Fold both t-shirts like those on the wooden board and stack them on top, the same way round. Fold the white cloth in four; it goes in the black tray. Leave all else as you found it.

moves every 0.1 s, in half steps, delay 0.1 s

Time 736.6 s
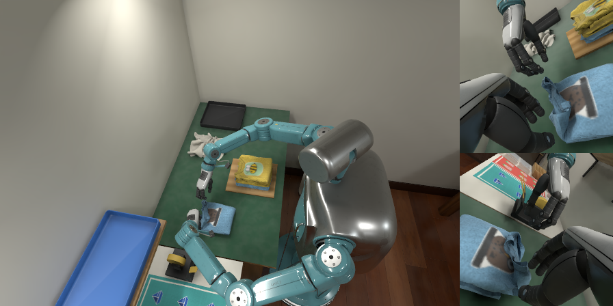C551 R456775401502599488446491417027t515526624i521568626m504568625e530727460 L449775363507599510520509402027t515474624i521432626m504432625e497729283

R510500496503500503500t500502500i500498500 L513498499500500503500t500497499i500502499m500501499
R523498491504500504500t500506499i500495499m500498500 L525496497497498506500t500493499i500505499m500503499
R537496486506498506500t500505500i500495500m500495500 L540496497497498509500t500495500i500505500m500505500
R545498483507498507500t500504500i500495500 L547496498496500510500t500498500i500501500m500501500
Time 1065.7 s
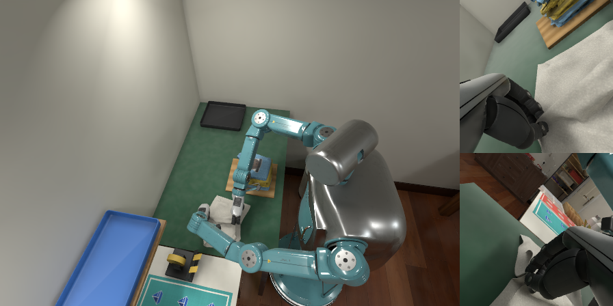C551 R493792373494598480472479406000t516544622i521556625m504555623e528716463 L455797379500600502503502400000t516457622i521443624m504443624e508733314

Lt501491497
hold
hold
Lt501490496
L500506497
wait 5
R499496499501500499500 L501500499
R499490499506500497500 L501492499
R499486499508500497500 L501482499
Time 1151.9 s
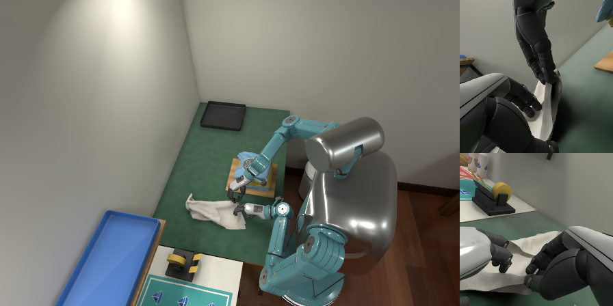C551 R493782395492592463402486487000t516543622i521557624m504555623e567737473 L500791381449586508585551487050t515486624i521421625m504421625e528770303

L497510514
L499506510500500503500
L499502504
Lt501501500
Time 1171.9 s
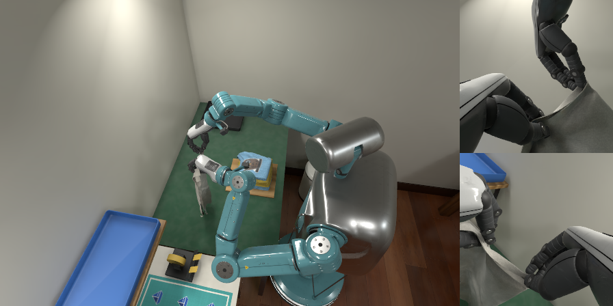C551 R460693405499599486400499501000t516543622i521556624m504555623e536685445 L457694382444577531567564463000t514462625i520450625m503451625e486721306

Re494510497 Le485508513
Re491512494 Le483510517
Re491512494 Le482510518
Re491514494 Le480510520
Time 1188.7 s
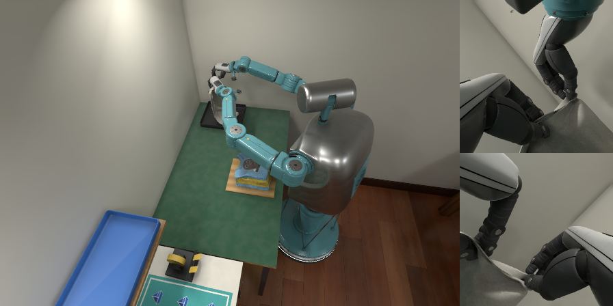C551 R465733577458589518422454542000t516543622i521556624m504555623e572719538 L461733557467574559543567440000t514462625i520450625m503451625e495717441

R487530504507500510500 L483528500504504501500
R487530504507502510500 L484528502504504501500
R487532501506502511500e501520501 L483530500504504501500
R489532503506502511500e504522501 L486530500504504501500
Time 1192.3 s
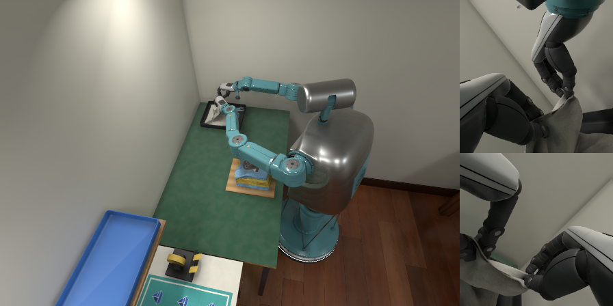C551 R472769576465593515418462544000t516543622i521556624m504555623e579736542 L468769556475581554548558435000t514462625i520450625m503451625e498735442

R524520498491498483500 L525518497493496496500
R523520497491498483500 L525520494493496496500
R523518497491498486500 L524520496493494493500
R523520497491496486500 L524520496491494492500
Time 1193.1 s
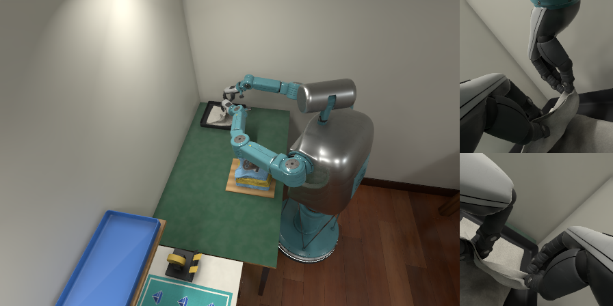C551 R482778574484599502411485544000t516543622i521556624m504555623e581736544 L478778554478588542557547433000t514462625i520450625m503451625e501737444

R510510499496498493500 L508510497
L506504500499498499500
L503500500e500492503
R500500500
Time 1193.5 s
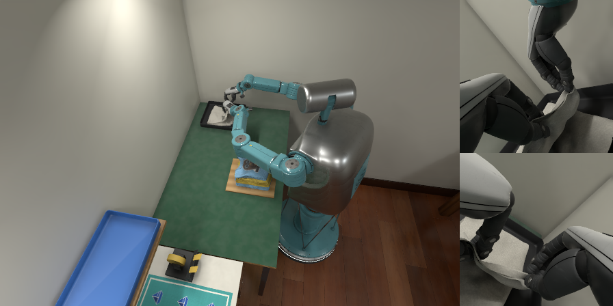C551 R484779574488599499410490543000t516543622i521556624m504555623e581736543 L480780554479589540560544433000t514462625i520450625m503451625e502737445

hold
hold
R503504500e504494504 L503504497499500499500
R507506499501498499500e507496507 L507508496499498499500
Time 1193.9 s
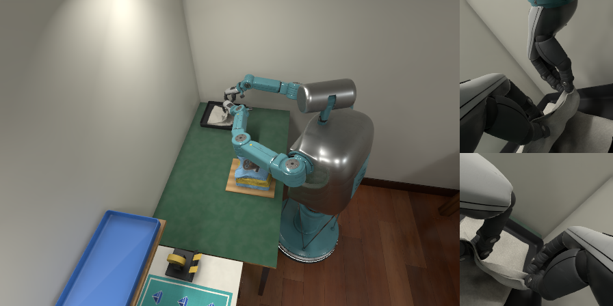C551 R484780574488599499410490543000t516543622i521556624m504555623e581736543 L480780554479589540560544433000t514462625i520450625m503451625e502736446

R510510496500498497500 L508512494499496499500
R513514496500496497500 L511514494499496496500
R513514496 L514516494499496496500
R511514494499496499500 L514516494499496496500
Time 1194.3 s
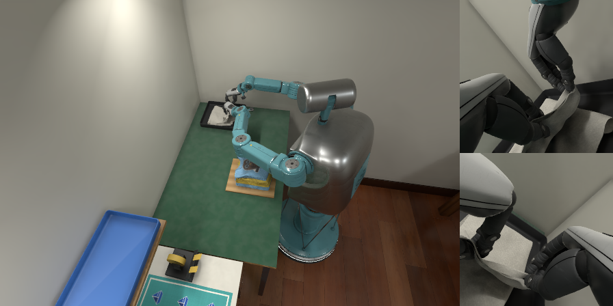C551 R486782573490599499409491541000t516543622i521556624m504555623e583736545 L482782553480590538562542434000t514462625i520450625m503451625e502738445

R511516494 L513518493
R513516496500498497500 L510518493499496499500
R513516496 L511518494
R511514494499498499500 L513518496499498499500
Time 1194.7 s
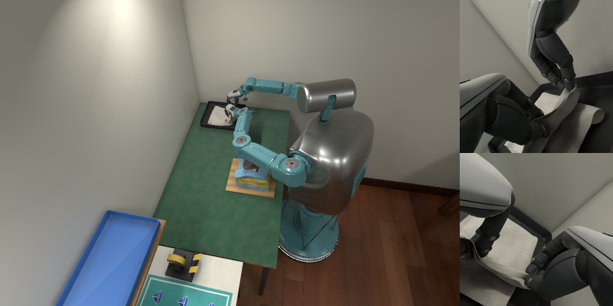C551 R489785572491600499408492539000t516543622i521556624m504555623e586739546 L485786551480591537565540435000t514462625i520450625m503451625e503740445

R510514496499498499500 L511518494499498499500
R508512497 L508516494499496499500
R507510499 L506512497
R506508497 L503508497
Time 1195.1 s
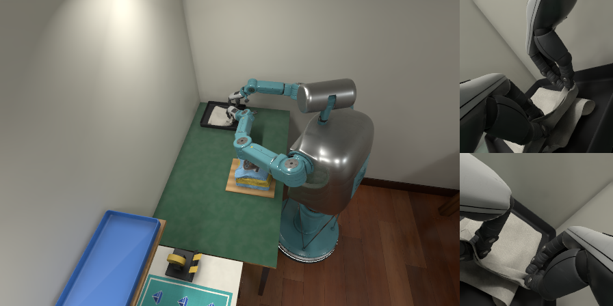C551 R491788571492600498408493539000t516543622i521556624m504555623e588740547 L487789550481591536566539436000t514462625i520450625m503451625e504742445

R503504497499498499500
hold
R499500501500500500500
hold
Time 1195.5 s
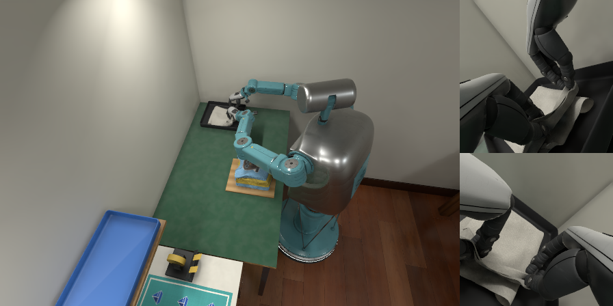C551 R491788571492600498408494538000t516543622i521556624m504555623e588741547 L487790550480591536566539436000t514462625i520450625m503451625e505743445

R500500500 L500500500
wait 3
R503500500t501509497i500493498m501499500 L501500499497500497500t503480493i499513495m501505498
R504500499499500501500t500501499i500498499m500502501 L504500496496498496500t502487495i500507497m501501498
R506500500t500492502i500504501m500506502 L504500496496498496500t501499499i501495500m501492500
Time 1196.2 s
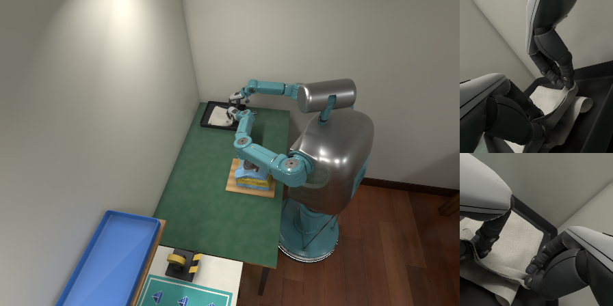C551 R492788571492600498408493538000t516543622i521556624m504555623e589741547 L487790550481592535567538436000t514462625i520450625m503451625e505742445

R506500500t499490502 L506500497497500497500t501497499i501497500m501496500
R506500497t499486502i500509501m500508501 L504500496496500496500t501502499i500488500m500491500
R504502496t500494501i500503501m500503501 L504500496496500496500t501499499i500489500m500498500
R506500497t500493500i500506500m500505500 L504500496496500496500t501505499i500487497m500494500
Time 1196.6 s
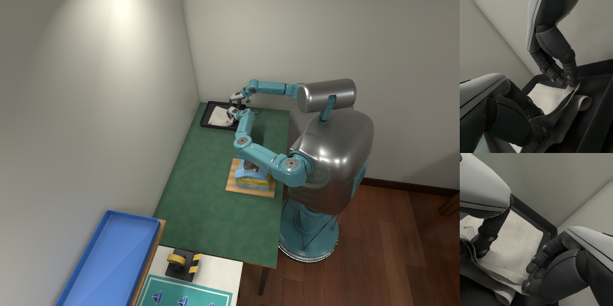C551 R493789570491600498408493538012t515534624i521561625m504561625e590741548 L488790549484593532568534436001t515462625i521447626m504445625e504742446

R504500499t500498500i500501500m500502500 L504500496496500496500t500502500i500498499m500499500
R504500499t500495500i500505500m500505500 L504498496496500496500t500507500i500496500m500493500
R506500497t500498500i500502500m500502500 L506500497496502496500i500499501m500495500
R506500497t500495500i500505500m500505500 L506500497t500510500i500493500m500490500
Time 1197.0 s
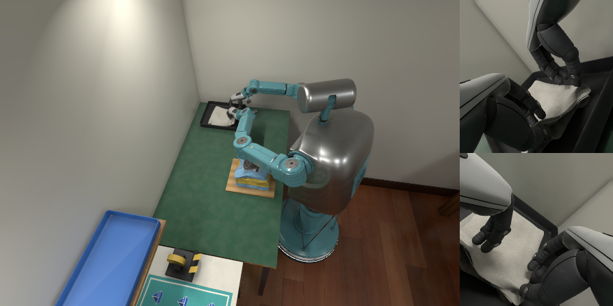C551 R494789570491600498408493538022t515528624i521565626m504566625e591742548 L489790548486595529569530435011t515466624i521438625m504441625e504741445

R506500497 L504500496497500497500i500494500
R506500497500502497500 L504498496496500496500
R507498499503504494500 L506496494496500496500
R507494496 L508494494
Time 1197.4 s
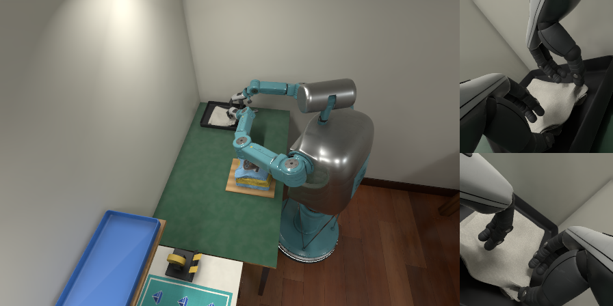C551 R495789569492600498408494539031t515524624i521570626m504570625e593742549 L490790547489596527570527434029t515475624i521431625m504431625e504741445

R508492494 L507492493e491490497
R507486496 L506486494
R506480497 L503482497
R501472496 L501474499
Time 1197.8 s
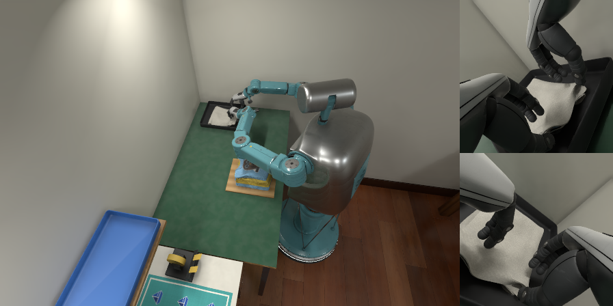C551 R497787569494600499408495540032t515523624i521570626m504570625e594741550 L492789546490596526570526433030t515476624i521431625m504431625e502739445

R500472497 L500472500
R500480497 L500480500
hold
hold
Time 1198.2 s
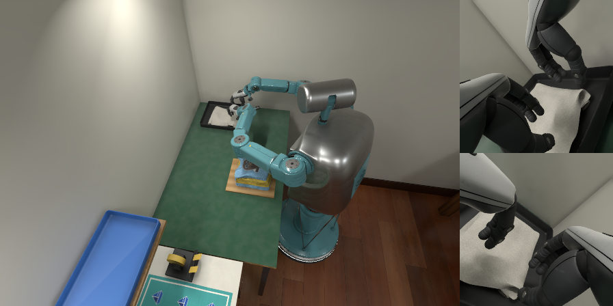C551 R497782568494600499408495540032t515523624i521570626m504570625e594740551 L492784546490596526570526433030t515476624i521431625m504431625e501737444

hold
R499496501 L501496501
R500484500e499494493 L501484501e511508497
R500470500e498488484 L501470499e521508493
R501458499e496476479 L500458497e530498493
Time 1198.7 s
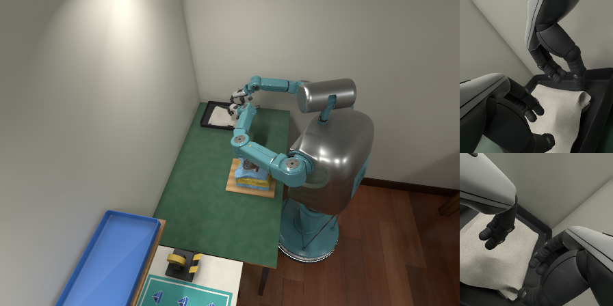C551 R497780568494600499408495540032t515523624i521570626m504570625e594739550 L492782546490596526570526433030t515476624i521431625m504431625e502737444

R501450499501500501500e494470477 L501448499501500501500e531486494
R500444500e494464477 L500444500e531476497
R500450500500500500500e496460479 L500450500e530470498
R500456500e494458480 L500458500e528468500
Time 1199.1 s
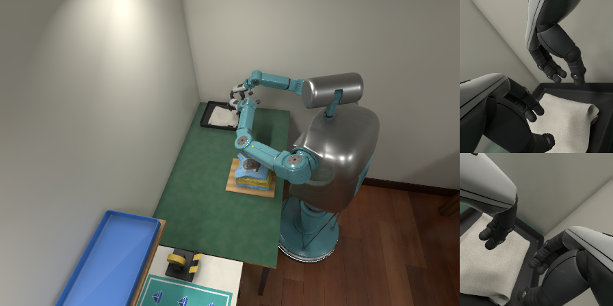C551 R497770568493600499408494540032t515523624i521570626m504570625e593733546 L492771546490596527570526433030t515476624i521431625m504431625e508735443

R500460500e494460480 L500460500e525466500
R500460500e494460480 L500458500e525464500
R500460500e494458480 L500458500e525462500
R500456500e494456480 L500458500e527460501
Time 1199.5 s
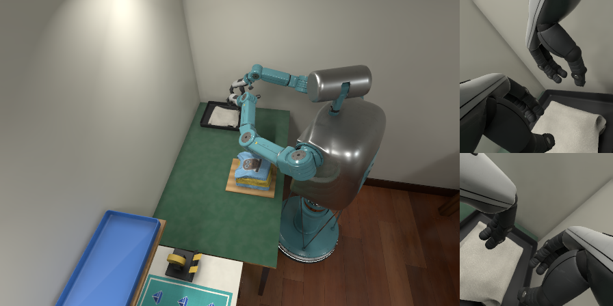C551 R497761568493600499408494540032t515523624i521570626m504570625e592724542 L492762546490596527570526433030t515476624i521431625m504431625e513727443

R500456500e494454480 L500456500e525458503
R500458500e493454482 L500458500e525458503
R500458500e491454480 L500458500e525458503
R500458500e490454479 L500460500e527458504
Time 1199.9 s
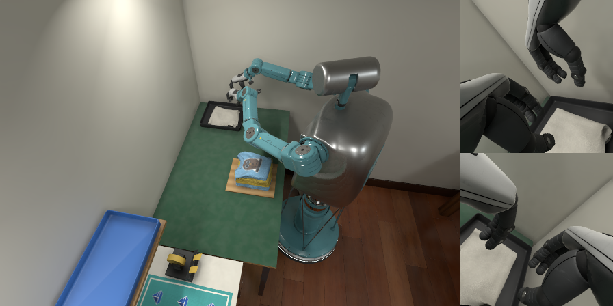C551 R497751568493600499408494540032t515523624i521570626m504570625e591714538 L492753546490596527570526433030t515476624i521431625m504431625e519719443

R500466500e489456477 L500464500500500500500e531456505
R500480500e490466479 L500478500e528468505
R499494501499500499500e491486486 L499492501e520488506
hold
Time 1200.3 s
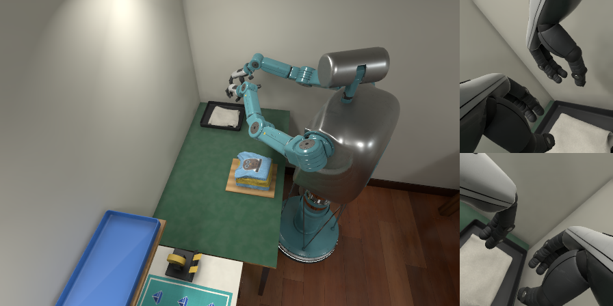C551 R497744568493600499408494540032t515523624i521570626m504570625e589706533 L492746546490596527570526433030t515476624i521431625m504431625e525710444

R499500501
L500496500500500500500
hold
hold
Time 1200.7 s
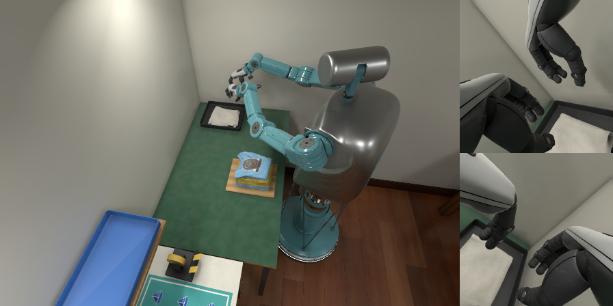C551 R497744568494600498408495540032t515523624i521570626m504570625e588705532 L492746546490596526570526433030t515476624i521431625m504431625e526711444

B498500500
B491500500
B481500500
B471500500
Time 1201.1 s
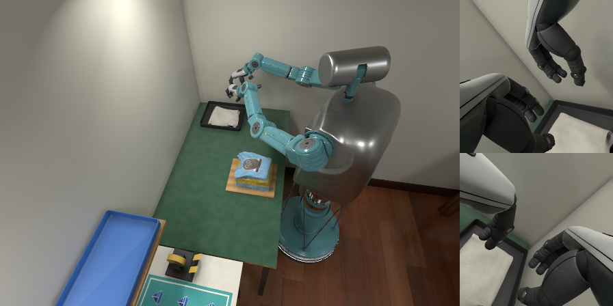C551 R498745567494600498408495540032t515523624i521570626m504570625e589705531 L493747545490596526570525433030t515476624i521431625m504431625e527711443

B462500500
B453500500
B446500500
B441500500
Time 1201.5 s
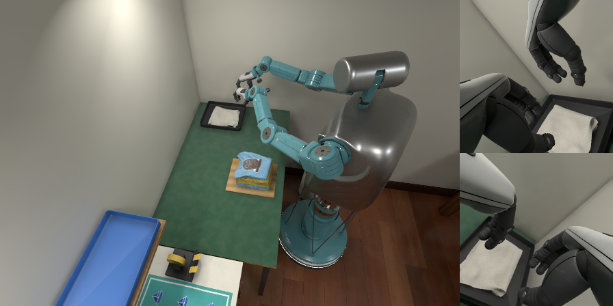C551 R510745557494600498408495540032t515523624i521570626m504570625e602705521 L506746535490596526570525433030t515476624i521431625m504431625e539711433

B437500500
B434500500
B433500500
B434500500
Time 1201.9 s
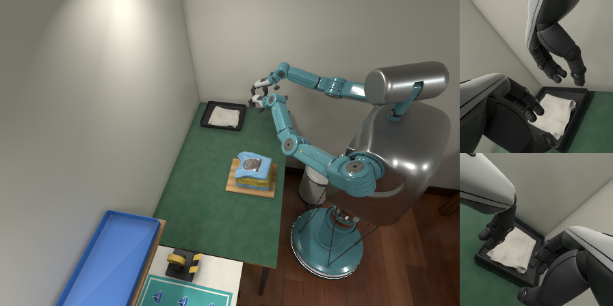C551 R532744540494600498408495540032t515523624i521570626m504570625e624705504 L527746518490596526570526433030t515476624i521431625m504431625e561711416

B437500500
B441500500
B446500501
B453500501
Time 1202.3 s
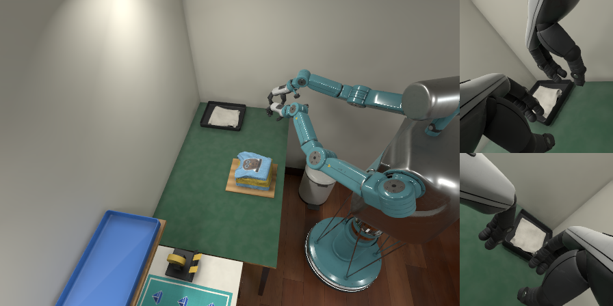C551 R554744522494600498408495540032t515523624i521570626m504570625e646705487 L550746500490596526570526433030t515476624i521431625m504431625e583711399

B461500500
B470500500
B479500500
B490500500
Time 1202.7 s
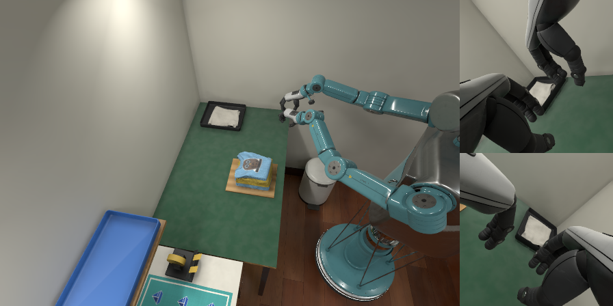C551 R568744511494600498408495539032t515523624i521570626m504570625e660705476 L564746489490596526570526433030t515476624i521431625m504431625e597711387

hold
hold
hold
hold
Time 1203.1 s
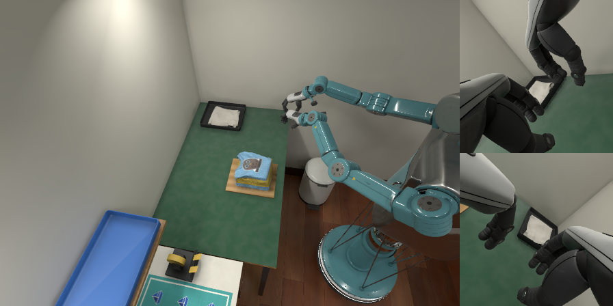C551 R570744510494600498408495539032t515523624i521570626m504570625e662705474 L565746487490596526570526433030t515476624i521431625m504431625e599711386

hold
hold
R500500500 L499500499t500501500i500499500m500499500
R508498497t500498500i500502500m500502500 L501498487500496500500t500502500i500498500m500498500
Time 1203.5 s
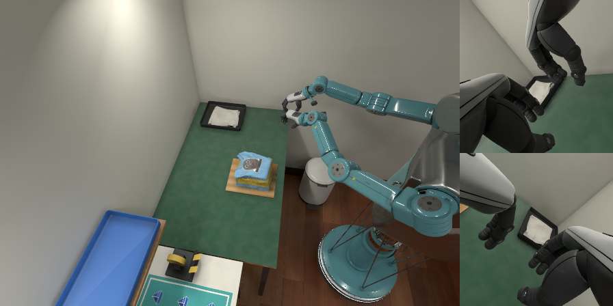C551 R570744509494600498408495539032t515523624i521570626m504570625e662705474 L565746487490596526570526433030t515476624i521431625m504431625e599711386

R518498496501500501500 L506496475497492500500t500504500i500496500m500497500e480514480
R528498491503500503500t500494500i500506500m500506500 L510494462496488501500t500506500i500494500m500495500e469514472
R535496487504502504500t500498500i500502500m500502500 L511492452494484500500t500503500i500497500m500497500e466514469
R537494486t500493500i500506500m500506500 L512492445494482500500t500507500i500493500m500493500e469512469
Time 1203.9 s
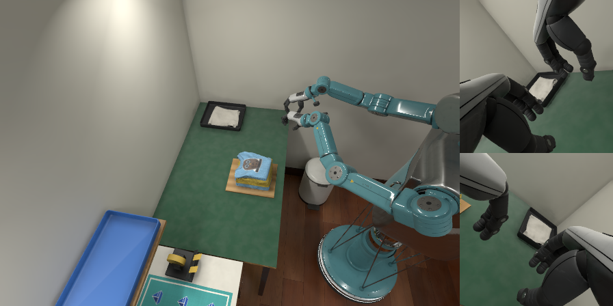C551 R573744508493600500408494539037t515521624i521573626m504573625e666709476 L566745482488596524573525437037t515479624i521427625m504427625e595713382

R538494487503500503500t500498500i500502500m500501500 L514492443494482500500t500503500i500498500m500497500e470506470
R537494486501500504500t500493500i500507500m500507500 L512490445494482500500t500508500i500493500m500493500e470500473
R540496486501500504500t501499500i500501500m500501500 L511492446494482500500t500502500i500498500m500498500e472498478
R538496487503502503500t501494500i500506500m500506500 L511490446493482501500t500507500i500493500m500493500e480500480
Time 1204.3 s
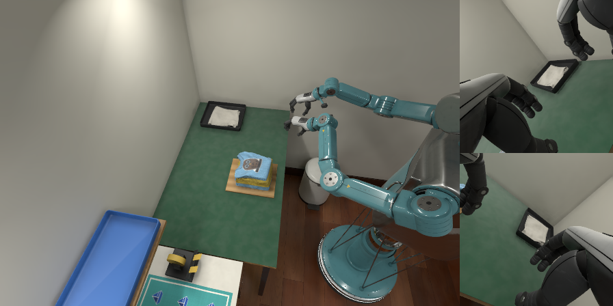C551 R581742506490599502409490540047t515516624i521578626m504578625e677715479 L569743471485597520581524446048t515485624i521422625m504422625e589715375

R537496488504502504500t500498500i500501500m500501500 L510490445492482500500t500502500i500498500m500498500
R538494487t500493500i500507500m500507500 L511492443493482499500t500507500i500493500m500493500
R538496487503500503500t500498500i500501500m500502500 L511492446494482500500t501502500i500499500m500499500
R534496488503500503500t500493500i500506500m500507500 L510492450493484501500t501507500i500494500m500494500
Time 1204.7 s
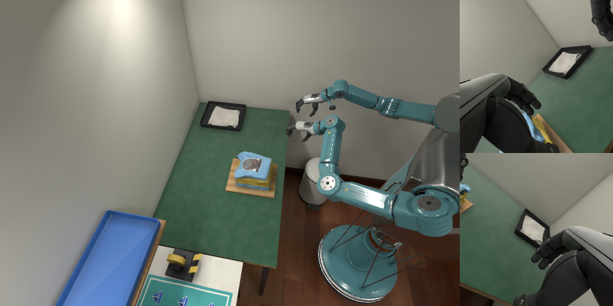C551 R589741503487599505410486541056t515511624i521582626m504582626e686719481 L571742459483598514587522456058t515490624i521416625m504416625e586716371

R530496490503500503500t500498500i500502500m500502500 L510492456494486500500t500502500i500499500m500499500
R524496493t500493500i500507500m500507500 L508494466496488501500t500507500i500493500m500493500
R517498494501500501500t500490500i500510500m500510500 L504496476497492500500t500509500i500491500m500491500
R508500497 L501498487497496500500
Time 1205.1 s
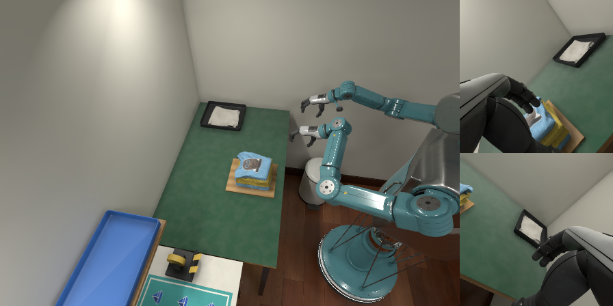C551 R595740501485599507410483540066t515506624i521587626m504588626e693722482 L573740450480598509591521464068t515495624i521412625m504412625e585718369

hold
hold
hold
hold
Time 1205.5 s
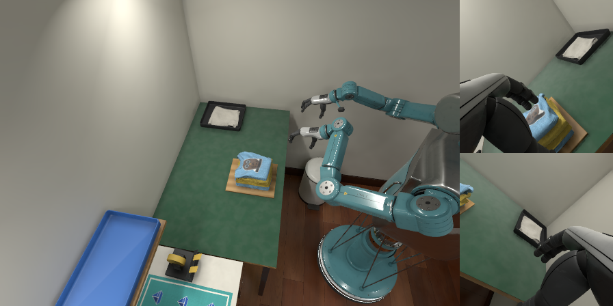C551 R597740501484598507410483540085t515497624i521596626m504597626e694722482 L573740448480598507592521466084t515503624i521404625m504404625e585719368

hold
hold
hold
hold
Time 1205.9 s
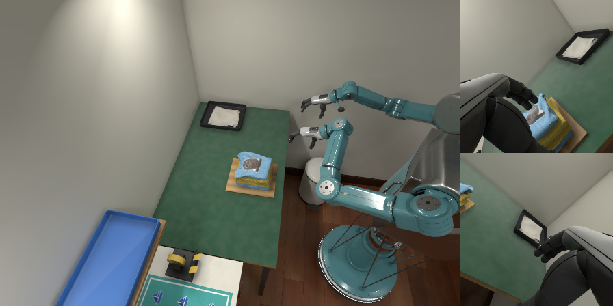C551 R597740501484598507410483540085t515497624i521596626m504597626e694722482 L573740448480598507592521466085t515503624i521404625m504404625e585719369

hold
hold
hold
hold
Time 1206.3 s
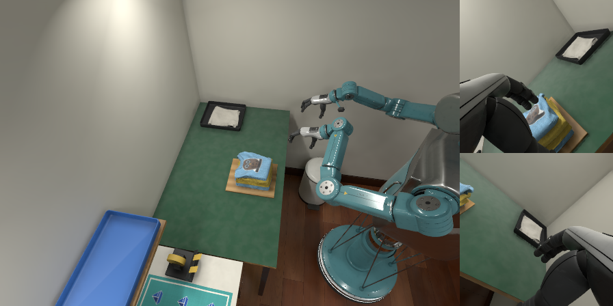C551 R597740501484598507410483540085t515497624i521596626m504597626e694722482 L573740448480598507592521466085t515503624i521404625m504404625e585719369

done
